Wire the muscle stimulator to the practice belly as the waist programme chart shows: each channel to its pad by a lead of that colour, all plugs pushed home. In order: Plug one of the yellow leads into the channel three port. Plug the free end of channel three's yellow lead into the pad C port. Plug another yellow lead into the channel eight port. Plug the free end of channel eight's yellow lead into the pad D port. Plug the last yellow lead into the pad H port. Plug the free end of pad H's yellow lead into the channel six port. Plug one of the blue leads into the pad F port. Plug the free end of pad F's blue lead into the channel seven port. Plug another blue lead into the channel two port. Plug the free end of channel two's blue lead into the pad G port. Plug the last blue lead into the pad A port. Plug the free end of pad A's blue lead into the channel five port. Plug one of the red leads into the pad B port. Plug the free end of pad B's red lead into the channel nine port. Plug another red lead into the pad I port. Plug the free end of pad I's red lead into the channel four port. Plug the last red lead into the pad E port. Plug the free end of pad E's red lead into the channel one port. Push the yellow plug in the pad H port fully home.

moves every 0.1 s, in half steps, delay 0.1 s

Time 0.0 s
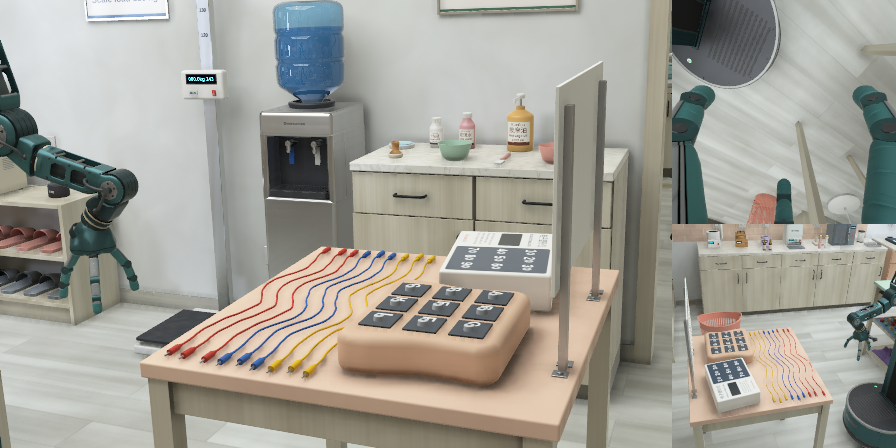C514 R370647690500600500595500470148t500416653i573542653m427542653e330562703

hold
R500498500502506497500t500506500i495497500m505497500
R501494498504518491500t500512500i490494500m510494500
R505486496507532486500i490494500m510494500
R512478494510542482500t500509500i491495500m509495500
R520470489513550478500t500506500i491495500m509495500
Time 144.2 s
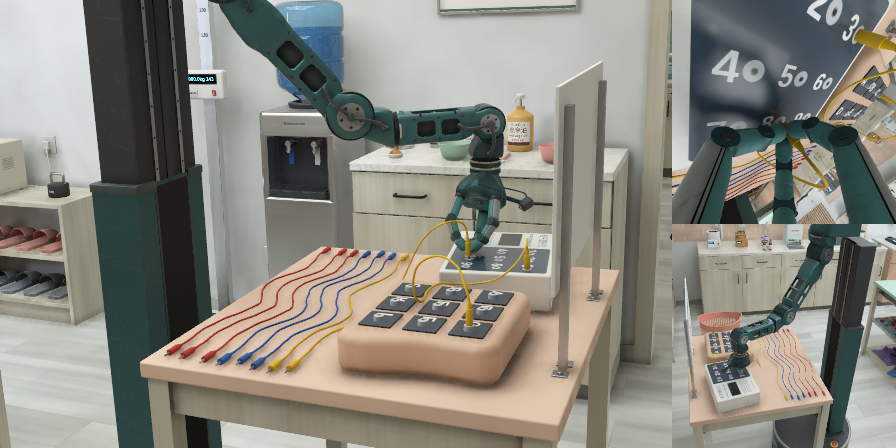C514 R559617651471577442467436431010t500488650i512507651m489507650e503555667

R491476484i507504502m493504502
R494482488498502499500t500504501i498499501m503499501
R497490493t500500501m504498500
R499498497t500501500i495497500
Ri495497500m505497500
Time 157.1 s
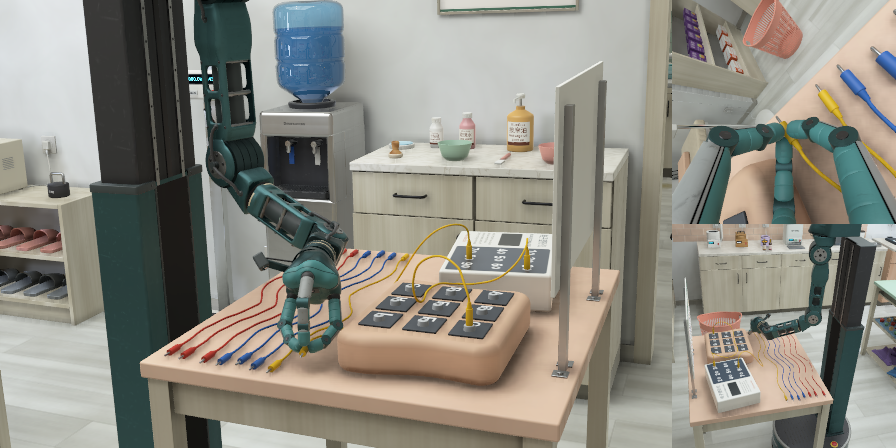C514 R483630569488564424510577563006t500491648i511506650m489506650e449574664

R491474530511488512500t500502499i491495495m509495495
R491458552523502509500t500503499i489494494m511494494
R499448565538518502500t500504498i489494493
R535436551548522497500t500502499
R577426526553516493500
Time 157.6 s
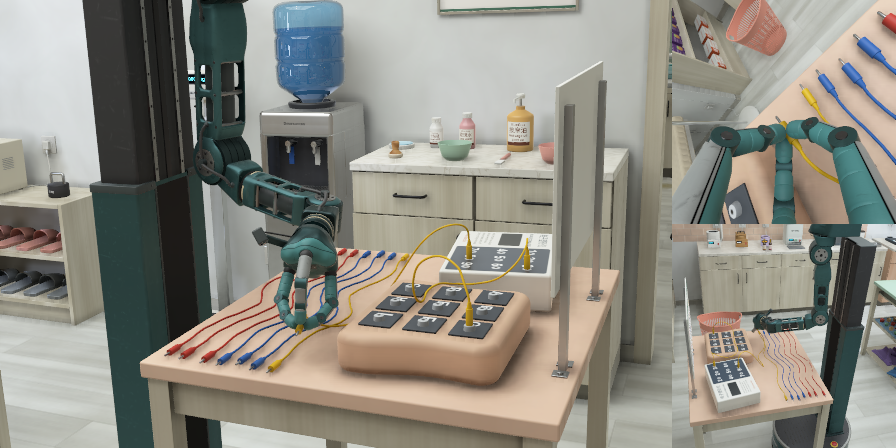C514 R482621581483578439509562578003t500494647i510506650m490506650e444574668

R607428511553508493500
R620438510552502495500
R622450524558500497500
R617458538566500497500
R606462544573500497500
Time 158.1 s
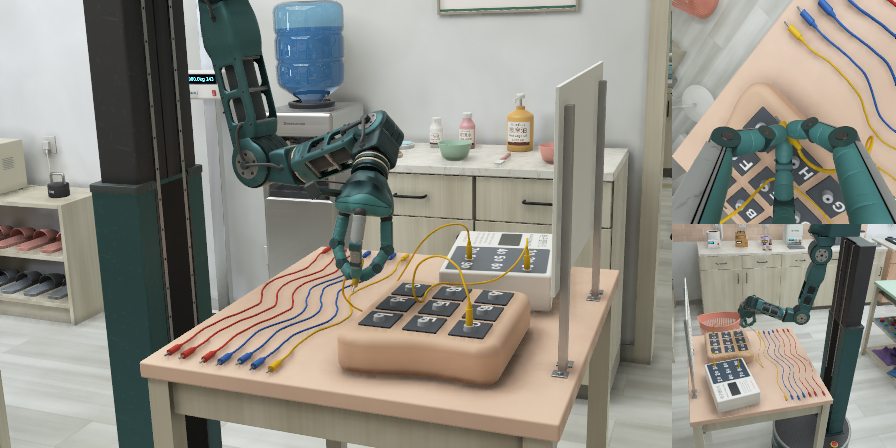C514 R510605588484598485515518597003t500494647i510506650m489506650e473570647

R591464541575502494500
R580474529574502485500
R575486518569502475500
R570502512557504467500
R564518510544508465500
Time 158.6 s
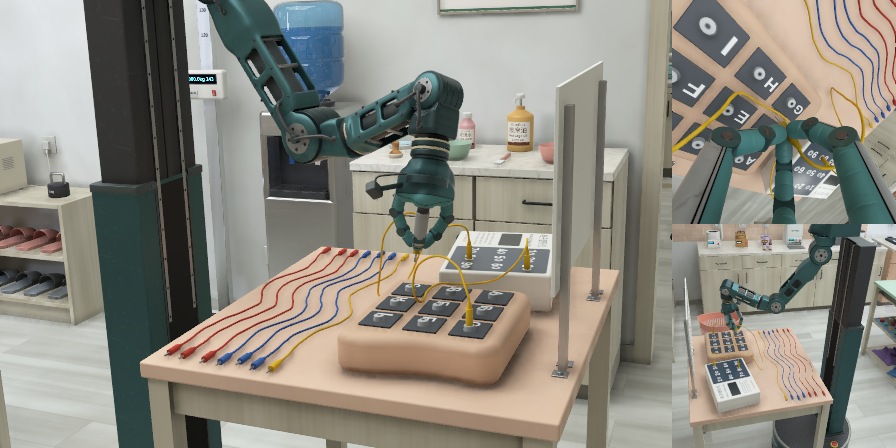C514 R534599598496589546512455588003t500494647i510506650m489506650e490555628

R549534507531510473500
R530542502519508484500
R516548499507506493500
R504546498
R500530500
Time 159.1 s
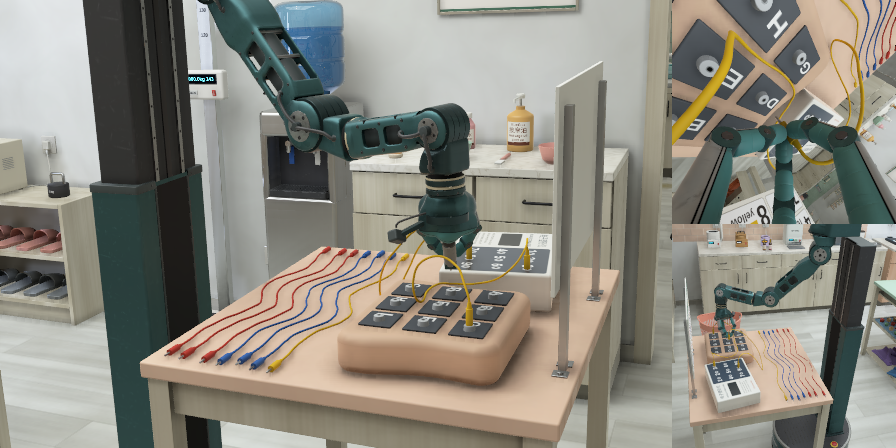C514 R543608600512577563507436577003t500494647i510506650m489506650e490552623

hold
hold
hold
hold
R498508499502502501500
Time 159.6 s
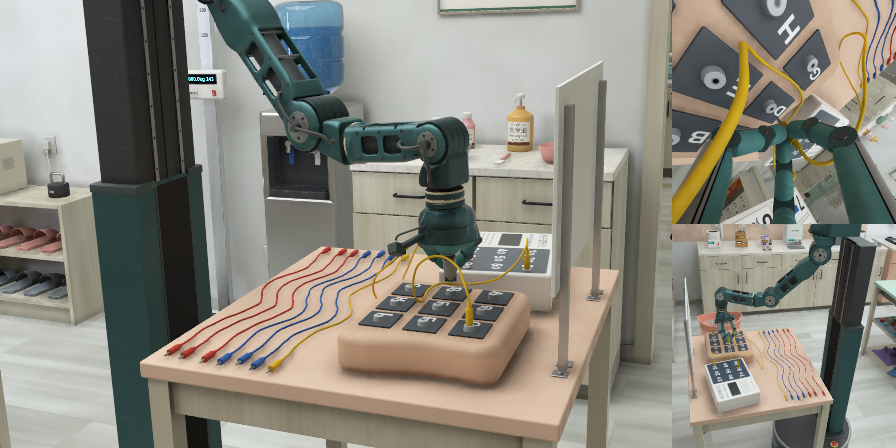C514 R543611600513577562507437577003t500494647i510506650m489506650e490553624

R496512499503502502500
R498512499
R500510500
R500510500
R500508500
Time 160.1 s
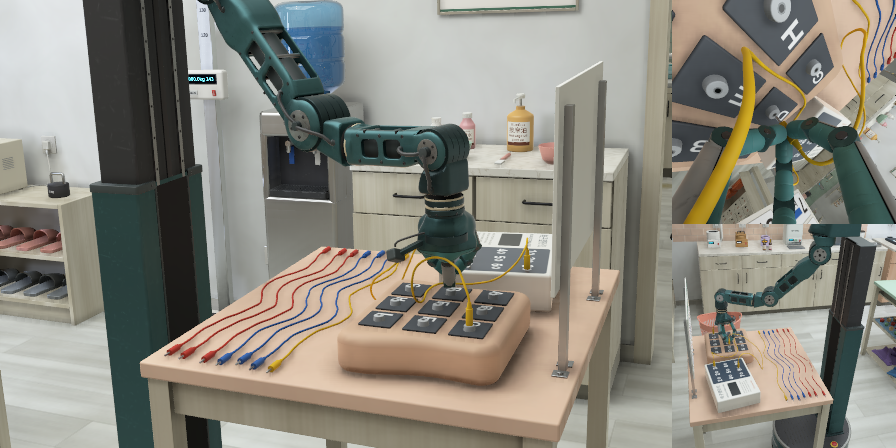C514 R543613600513576563509436576003t500494647i510506650m489506650e490552623

R500506500
R500504500
R500504500
Rt500503499i488493493m511493493
hold
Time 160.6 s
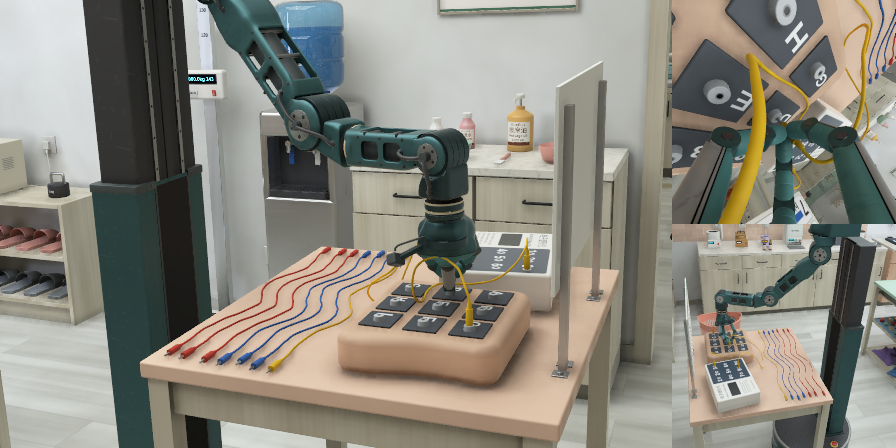C514 R543615600513576563509436576002t500494647i510506650m490506650e491552623

Rt500502499
Rt500496502i495497498m504497498
R500498500t500492504i500500501m499500501
R500492500
R502488501t500499501i495497498m504497498
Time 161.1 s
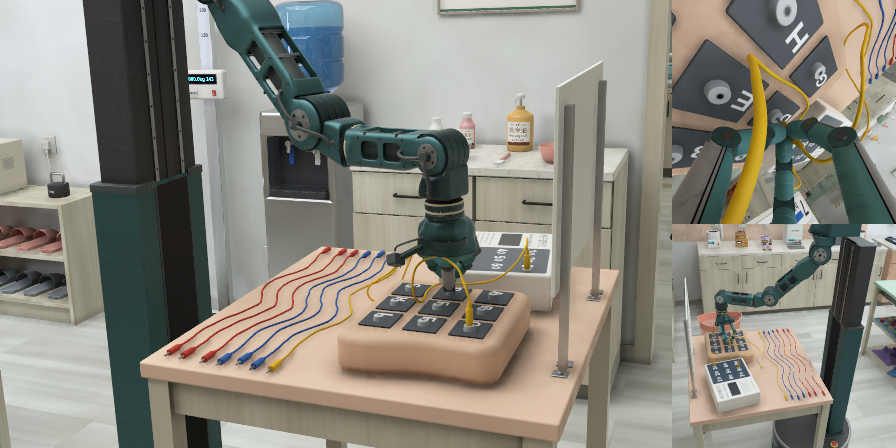C514 R543614600513576563509436576005t500490650i510506651m490506650e490552623

Rt500508497i489494494m511494494
R502498504t500510495i488493492m512493492
Rt500499502i502501503m497502503
R500504500t500499503i502501504m498501504
R500508500m498501504
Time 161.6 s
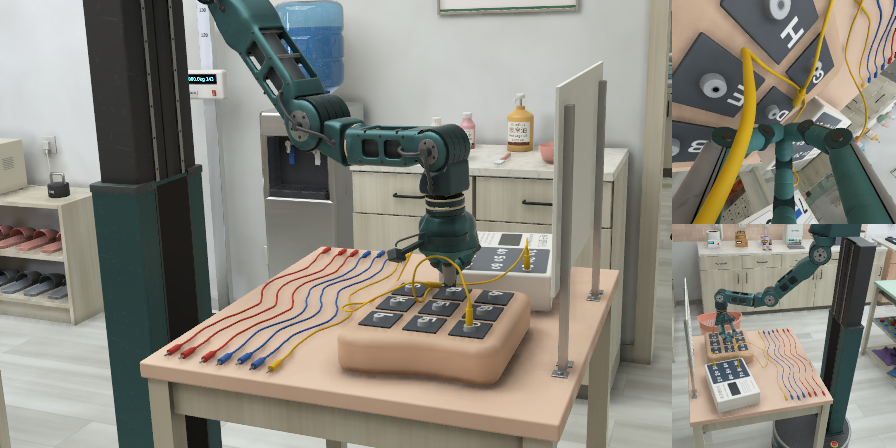C514 R543613600513576563509436576001t500491651i507504650m492504650e491552623

R500508500t500503501i498499501m501499502
R500506500t500505500i496497500m504498500
Rm505497500
Rt500503499i496497498m504498498
Rt500505497i493496496m506496496
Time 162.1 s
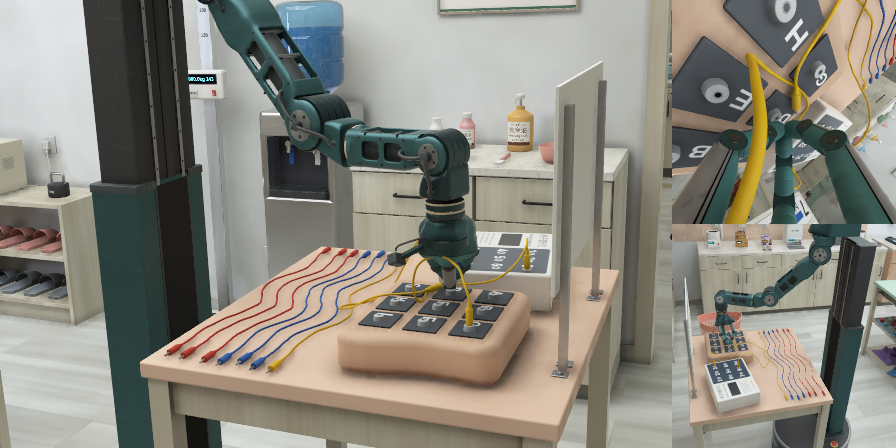C514 R543615600513576563509436576000t500492654i507504654m492504654e491552623

Rt500506497
hold
hold
hold
R494490501508512498500t500504498i495497497m505497498
R487476501518526498500t500498499i500500498m500500499
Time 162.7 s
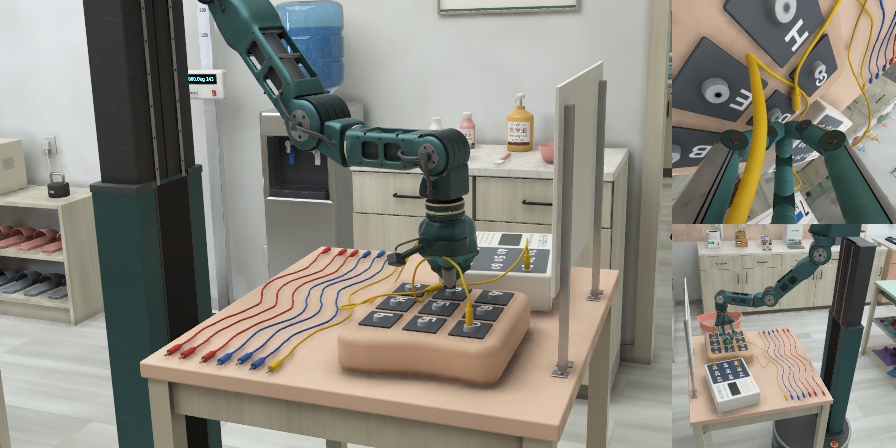C514 R543614600515575564511434574000t500493653i507504653m493504653e490552623

R478462500528538498500t500491499i507504499m494504499
R473452501536546498500t500489499i509505499m491505499
R477444498539554496500t500491500m492505500
R484440499542560495500
R496444495542562495500
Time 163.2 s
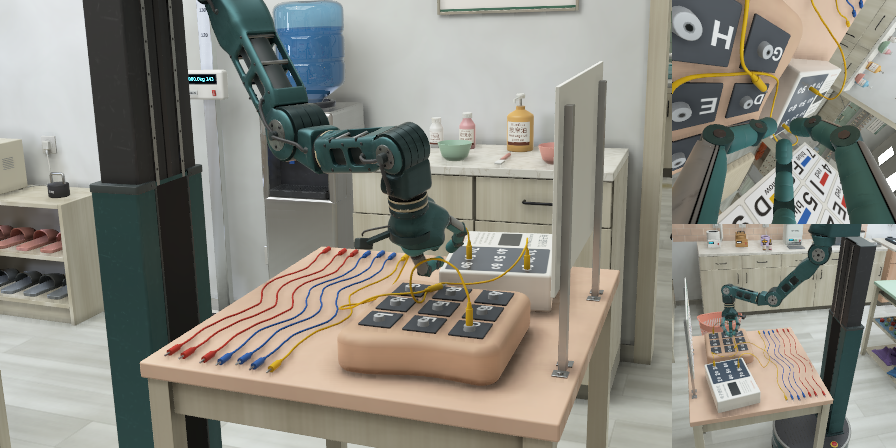C514 R539600600548553570534415540019t500482652i515509652m485509652e479557621

R507452493541564497500
R514462490543564498500
R514470490543562498500
R513478492546560500500
R508484496548558504500
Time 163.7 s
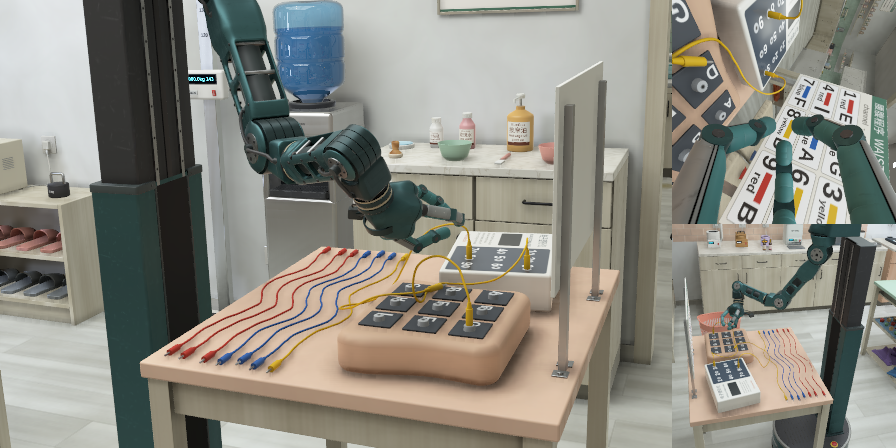C514 R542590597584528547540410483020t500481652i516509652m484509652e470563625

R503492499550556508500
R496500502552554512500
R491506506553552515500
R486510510555550519500
R478514514556546522500
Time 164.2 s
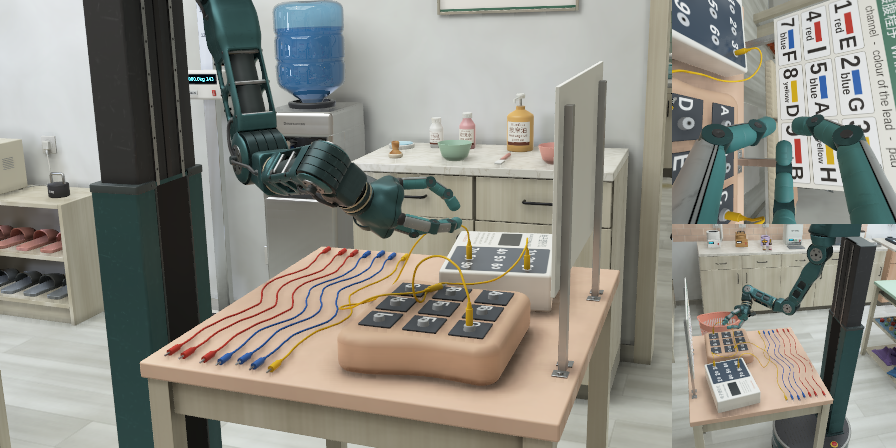C514 R542590597596526513527437427020t500481652i516509652m484509652e463569636

R473518515555544526500
R468520514554544528500
R468522512553544529500
R466524510555542533500
R465526508556538534500
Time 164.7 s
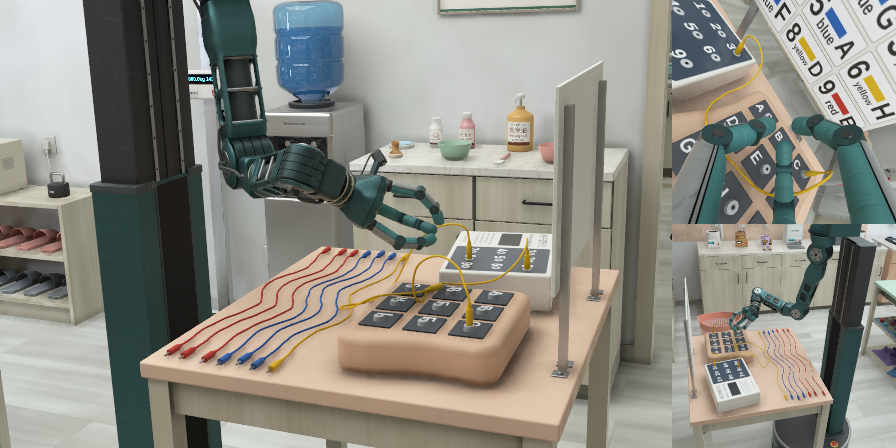C514 R532596600585552493499490401020t500481652i516509652m484509652e457572646

R467530509558534533500
R473534508559530534500
R480532508559526531500
R485526507554520528500
R494518505544514524500
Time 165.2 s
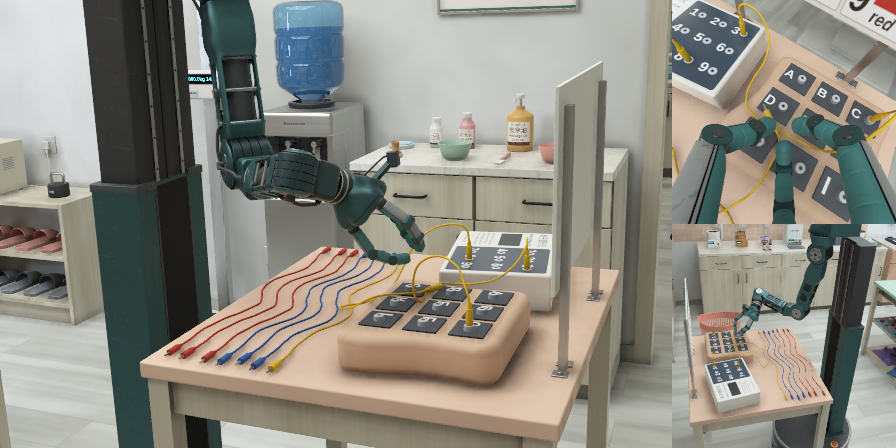C514 R526604603568573506474532409020t500481652i516509652m484509652e457572644

R501510503533508518500
R502506501518504510500
hold
R500500500500500500500
hold
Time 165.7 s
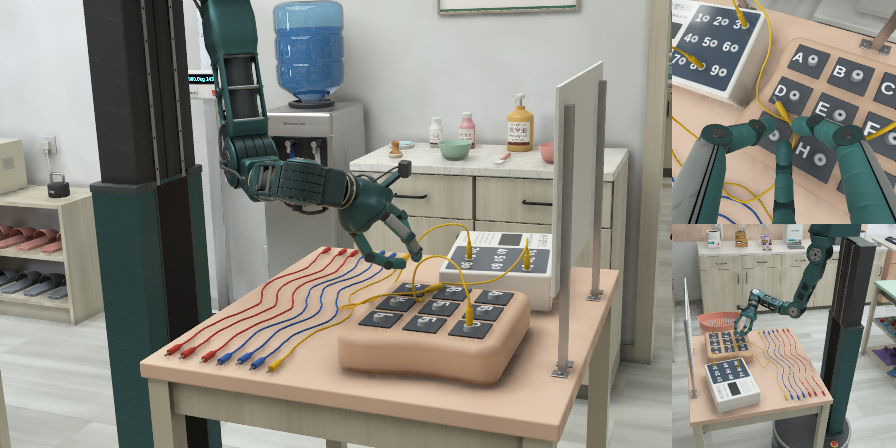C514 R526606603562577515467543416020t500481652i516509652m484509652e459571641

R502500501502502501500
R509508504512514504500
R520514506523528509500
R525518510528536512500
R525516510528538512500
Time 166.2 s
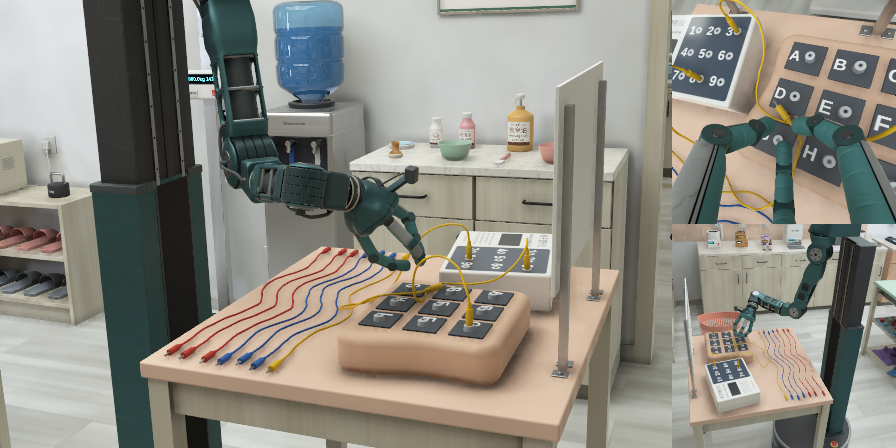C514 R529608605560578516451552430020t500481652i516509652m484509652e459572643

R521514508529538511500
R520514506529538511500
R517514507528538512500
R515516506526536511500
R517524507521530508500
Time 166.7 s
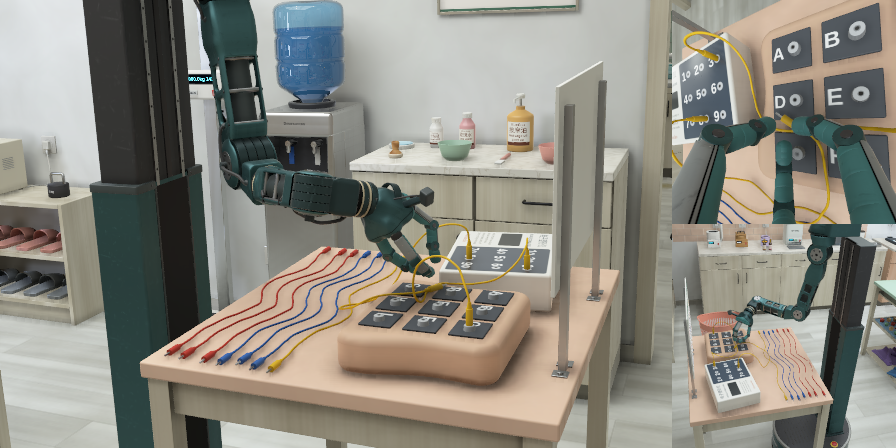C514 R534612606557581517427559466020t500481652i516509652m484509652e457573649

R517532507515520503500
R511530505510510492500
R503522499508502479500
R497518498505500475500
R495514497506500477500
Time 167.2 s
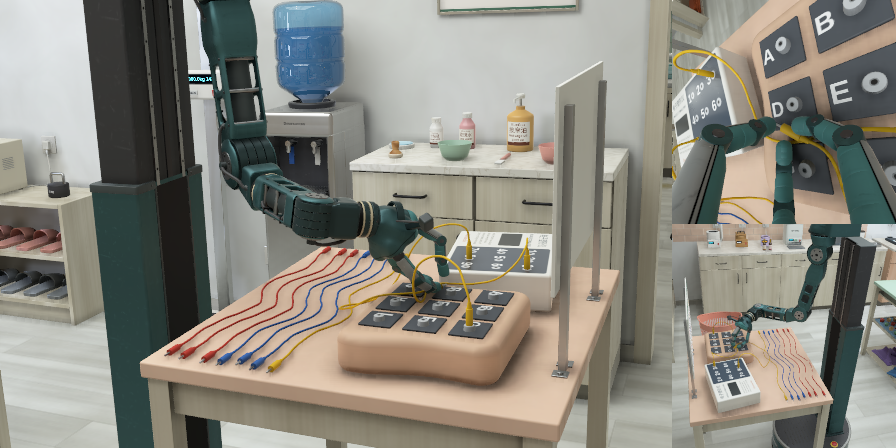C514 R537619607566573520431569479020t500481652i516509652m484509652e457573649

R496510499504500483500
R498510499
R500510500501500498500i501501501
Rt500501500i500500501m500500501
Rt500503499i497498499m503498499
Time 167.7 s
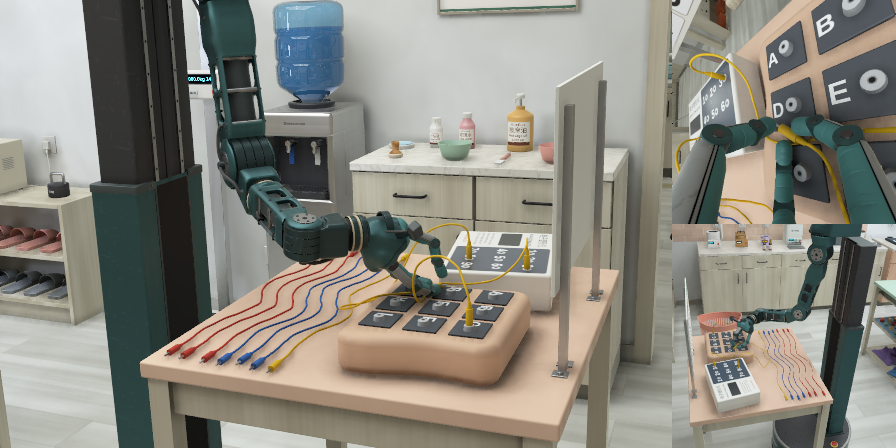C514 R536619607572566522437575481019t500481652i515509652m485509652e457573647

R502512501t500507498i493496497m507496497
R502512501t500509496i489494494m511494494
Rt500505498i494496497m506497497
R501508503t500505498i493496497m508495496
R502508501t500500501i496498499m505497498
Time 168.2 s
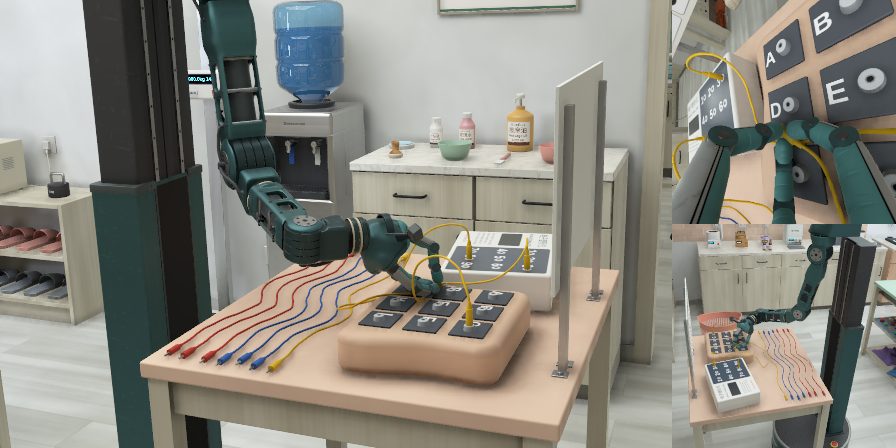C514 R536620607572566521436575481007t500490649i510506650m489507650e457573647

R502510501t500502499i493496497m508496497
Rt500502499i492495496m509495496
Rt500503498
Rt500502499
R503502499
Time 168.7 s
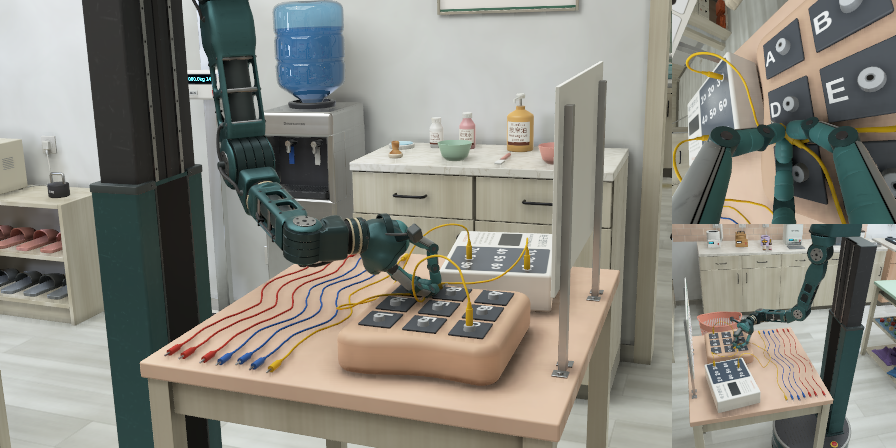C514 R536620607572566521436575482004t500493648i510506650m489506650e457573647

R503492499
R502484501
R502474501
R499468502m509495495
R499466502
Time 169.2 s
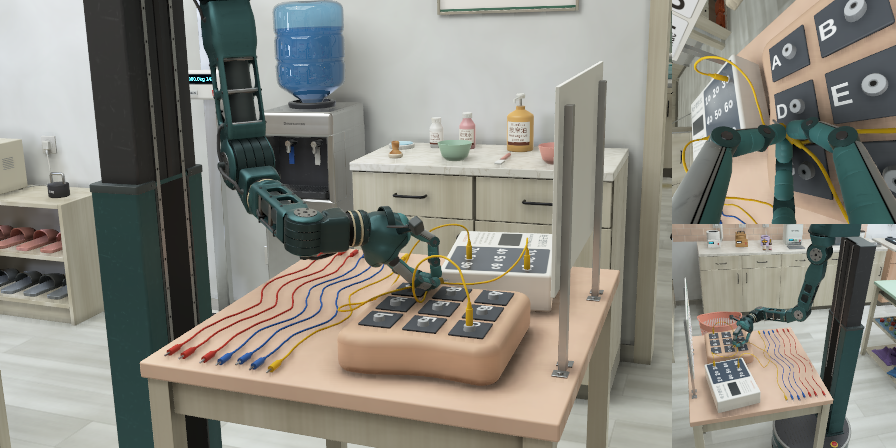C514 R536615607571567522436575481004t500493648i510506650m489506651e456573649

R500478500
hold
hold
hold
hold
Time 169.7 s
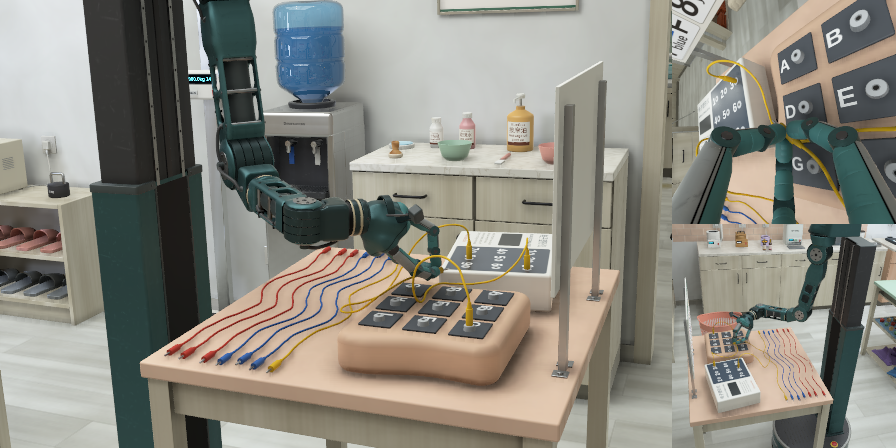C514 R536613607571567522436575481004t500493648i510506650m489506651e456573650

hold
hold
hold
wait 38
R487490494503498509500
R476478486506496519500
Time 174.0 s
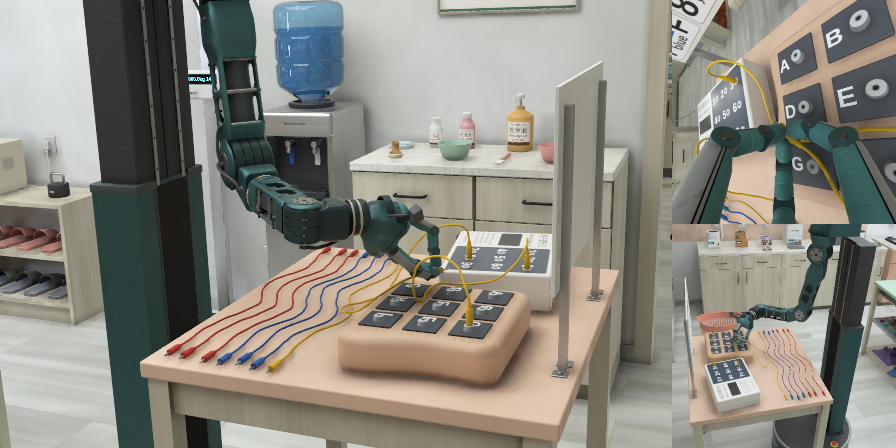C514 R536613607571567522436574481004t500493648i510506650m489506651e456573649

R473470483500488532500t500503499i488493494m512493493
R474470485495480543500i488493493m513493492
R483466483494474554500t500503499
R494466481497474561500i488493493
R503468478498480567500
